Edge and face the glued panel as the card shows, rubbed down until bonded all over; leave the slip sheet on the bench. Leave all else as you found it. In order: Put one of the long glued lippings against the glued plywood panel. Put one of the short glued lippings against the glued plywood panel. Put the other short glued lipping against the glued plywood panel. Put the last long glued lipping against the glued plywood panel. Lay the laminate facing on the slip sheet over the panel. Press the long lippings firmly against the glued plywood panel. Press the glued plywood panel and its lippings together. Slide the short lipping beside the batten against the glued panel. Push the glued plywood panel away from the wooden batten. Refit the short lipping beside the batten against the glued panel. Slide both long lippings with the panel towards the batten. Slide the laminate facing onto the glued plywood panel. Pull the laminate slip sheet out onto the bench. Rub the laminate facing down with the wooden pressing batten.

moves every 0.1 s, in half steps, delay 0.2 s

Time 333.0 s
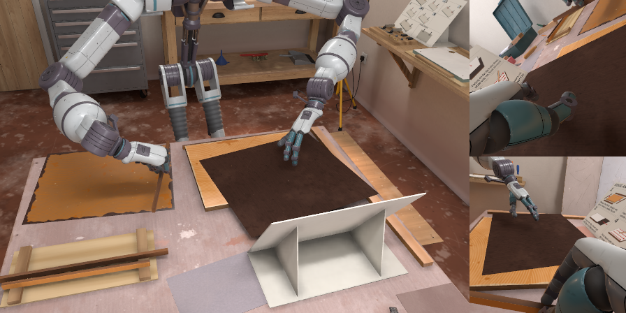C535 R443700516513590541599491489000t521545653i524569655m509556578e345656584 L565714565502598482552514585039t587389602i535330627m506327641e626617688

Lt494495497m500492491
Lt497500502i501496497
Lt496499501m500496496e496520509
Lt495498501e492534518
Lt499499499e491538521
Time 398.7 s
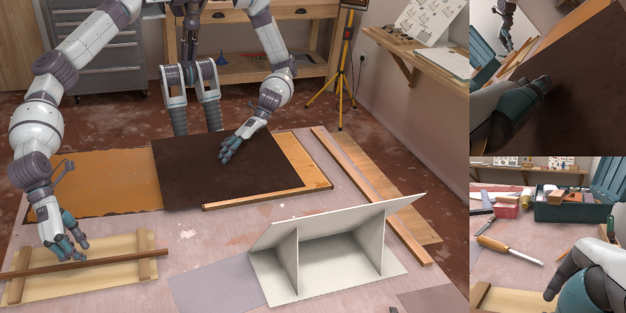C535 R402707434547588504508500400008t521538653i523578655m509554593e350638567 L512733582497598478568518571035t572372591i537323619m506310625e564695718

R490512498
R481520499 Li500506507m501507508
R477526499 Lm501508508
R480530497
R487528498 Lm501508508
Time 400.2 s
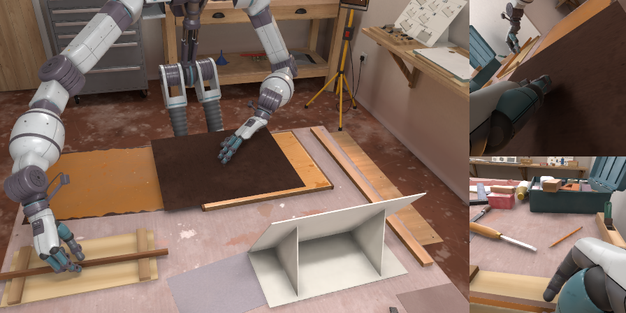C535 R397718433547588504508500400008t521538653i523578655m509554593e355642566 L512733582497598478568518571035t572372591i538323620m506310626e564695718

Lm501511511
Rt500505500i501494500 Lm501508508
Rt500504500i501494500 Lm501507507
Rt500504500i500496500 Lm501506505
Rt500502499i500496499m500500499
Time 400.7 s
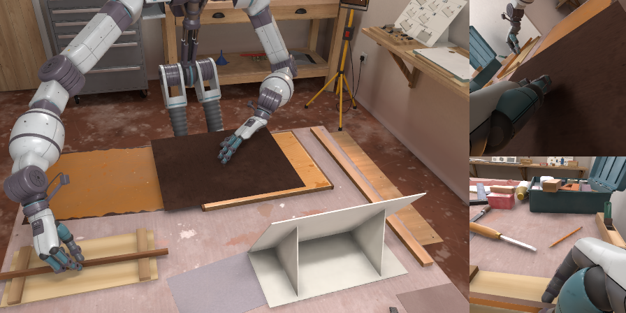C535 R397718433547588504508500400000t521544654i524571656m509554593e355642566 L512733582497597478568518571035t572372591i538323620m506310626e564695718

Rt501507498i501493497m500500497
Rt501511496i502488495m500499496 Li501504505m501508508
Rt501512496m500499496
Rt501512496i502488496m500500496 Lm501507508
Rm500500496
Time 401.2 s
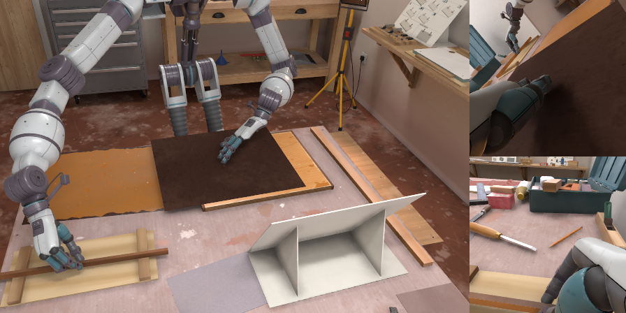C535 R397719433547588504508500400000t521545653i524570655m509554589e355642566 L512733582497598478568518571035t572372591i538322619m506310625e564695718

Rm500500496 Lm501508509
Rm500500496
hold
R499500498m500500496
R499494498
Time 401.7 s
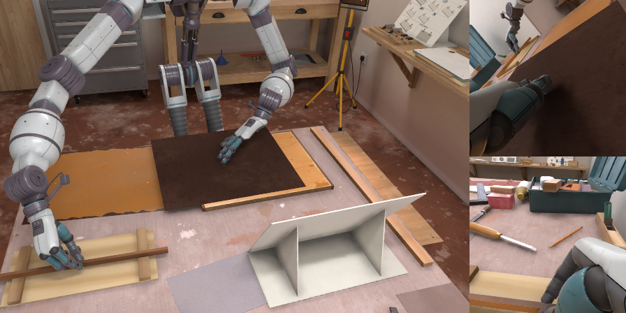C535 R397718433547588504508500400000t521545653i524570655m509554583e355642566 L512733582497598478568518571035t572372591i538322619m506310625e564695718

R500486500
R502472499m500501498 Li501504504m501508509
R502462499
R512460505 Li500505504
R530468518 Li500505505
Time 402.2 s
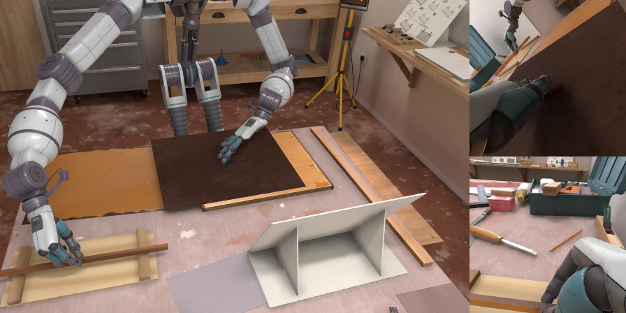C535 R397712433547588504508500400000t521545653i524570655m509555580e352640567 L512733582497598478568518571035t572372591i538323619m506310625e564695718

R557478535 Lm500509509
R584488551500498500500 Li500506506
R601498562500496500500e467488520
R608500567500496500500e475488513 Li501505505
R612502570502496499500 Li501504505m501508509
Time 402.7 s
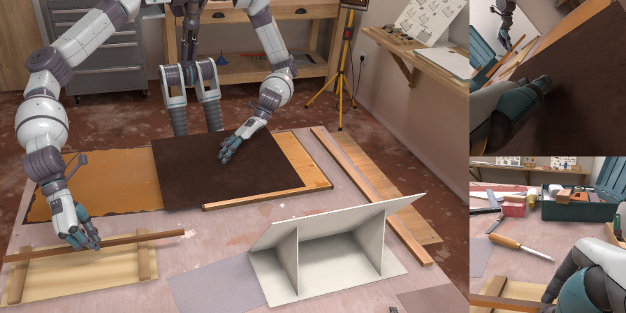C535 R414707444546588504509500400000t521545653i524570655m509555579e343636572 L512733582497598478568518571035t572372591i537323619m506311626e564695718

R612500570502496499500
R615502570502496499500
R614502569500496500500 Li500505506
R613504567500496500500
R614502564502496499500e528528494 Li501505506
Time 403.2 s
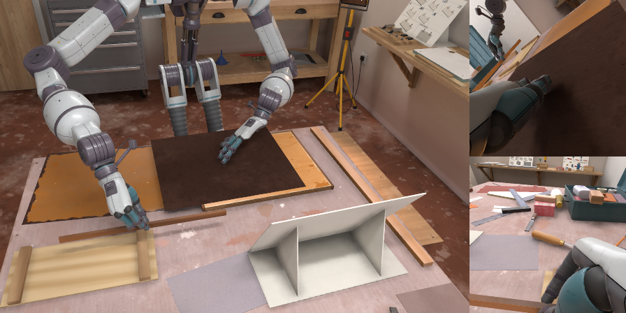C535 R445707464546589506512500401000t521545653i524570655m509555579e342639574 L512733582497598478568518571035t572372591i537323619m506310625e564695718

R620504559e540534490
R621508553e552544488 Lm501509509
R624512550e561552488
R625508547e570552487
R626508546e578550488
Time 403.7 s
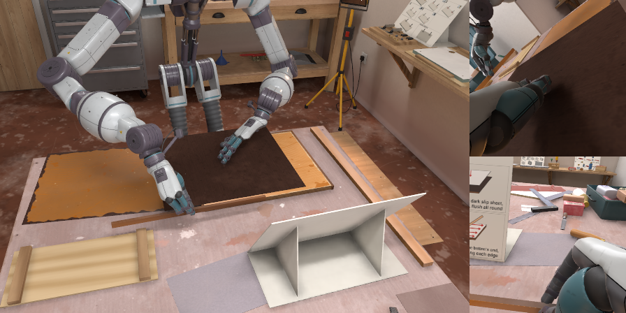C535 R480708482546588507514500401000t521545653i524570655m509555579e354650571 L512733582497598478568518571035t572372591i538323620m506310626e564695718

R626508546e583548490
R625512547e588548491
R625512547e591544492 Lm501508509
R623510543503500501500e597538491
R618508539504500500500e598530493
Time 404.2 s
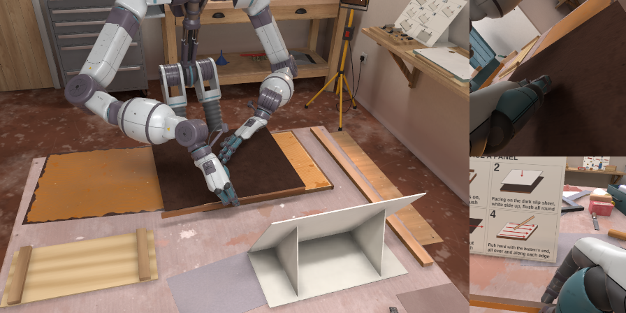C535 R511710494546588507514501401000t521545653i524570655m509555579e377663568 L512733582497598478568518571035t572372591i538323620m506311626e564695718

R604510533504500500500e589522493
R581516525505500502500 Li500505505m501508508
R549526515
R523530506502500499500
R505538502
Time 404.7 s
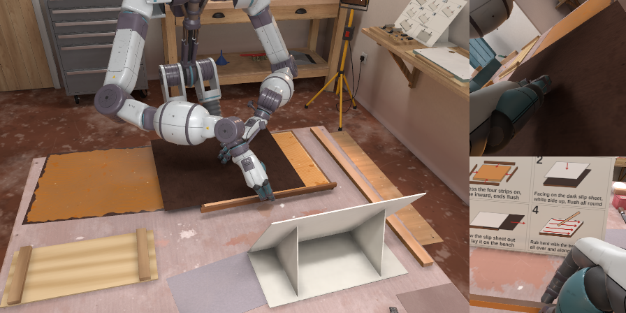C535 R536715503546588511514505401000t521546653i524570655m509555579e399669567 L512733582497598478568518571035t572372591i538323619m506310626e564695718

R500534500t503511497m500501499
R499526498
R499518498
hold
Li501504505
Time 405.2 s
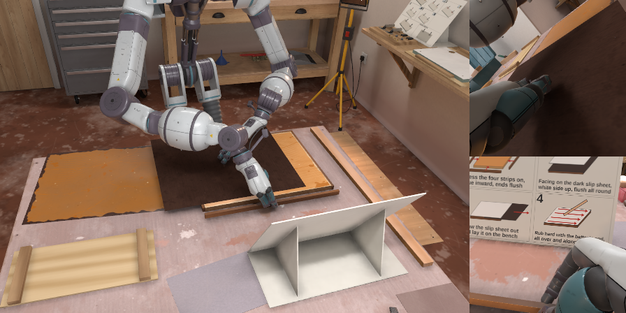C535 R536721503546588512514505401000t522545653i524570655m509556578e400671570 L512733582497598478568518571035t572372591i538323619m506310626e564695718

hold
hold
hold
R502504499 Li500504504
R502508499
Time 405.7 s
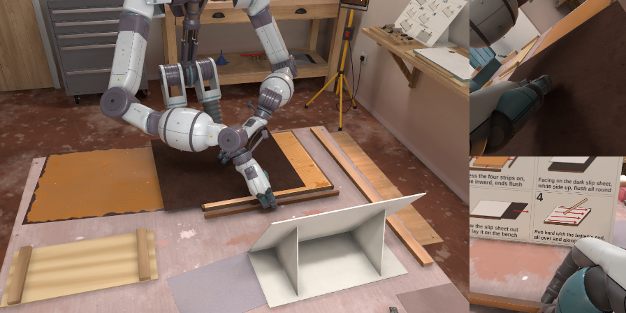C535 R536721503546588511514505401000t522545653i524570655m509556578e400672570 L512733582497598478568518571035t572372591i538323619m506310626e564695718

R500508500
R499508498
R499508498 Lm501509509
R502508499
R502508499
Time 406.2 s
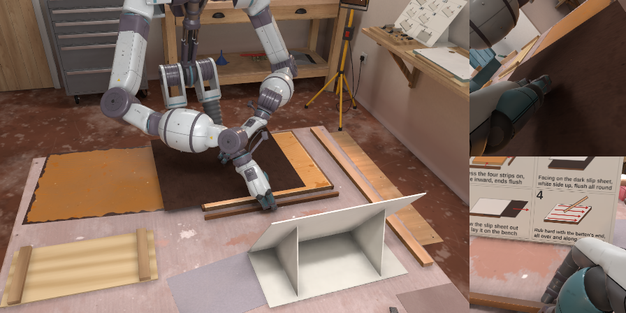C535 R536723503546588511514505401000t522545653i524570655m509556578e401672570 L512733582497598478568518571035t572372591i537323619m506310625e564695718

R500510500
R502502499 L501502497500500500500
Li501504505
R502502499 L502502499m501507508
Li501501501m501504505
